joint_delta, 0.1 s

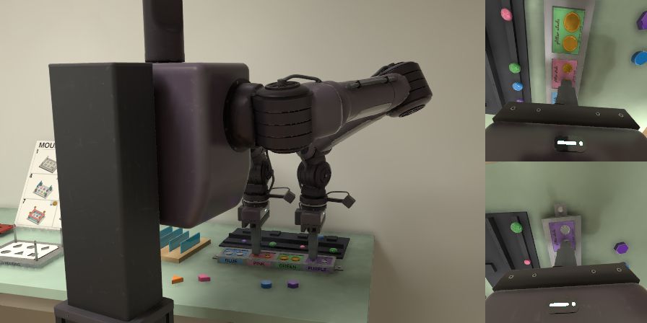R joints 100 30 -122 101 -61 3 57, 454 -133 36, 1 0 -100, -98 -22 -1, 0. L joints 96 11 -117 96 -64 3 98, 420 10 36, 0 0 -100, -98 -22 0, 0. Torso joints 719. Base. Camera -696 -564 497, 86 47 -18, 48 -88 -1

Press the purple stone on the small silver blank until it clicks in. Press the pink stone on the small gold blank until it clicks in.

R507507505513493502505500 L507506508513492503506500 T499 B500500500
